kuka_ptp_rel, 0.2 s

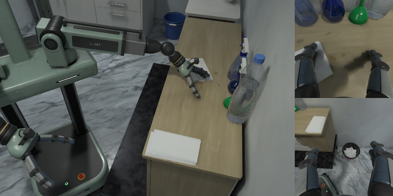R joints -3 98 16 40 -62 35, 610 1 1101, 53 60 -60, 76 -65 3, 126, tips 0 -75 146, 12 74 147, -12 74 147. L joints 61 80 71 31 -37 46, 436 704 948, 61 46 -64, 58 -81 -3, 126, tips 0 75 146, 12 -74 147, -12 -75 146. Torso joints 677. Camera 1062 33 1749, -60 36 -71, 50 86 1

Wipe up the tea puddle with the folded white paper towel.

L: GRIP(117.6)
L: SET_middle({middle_x 0.0, middle_y 1.0, middle_z 0.2})
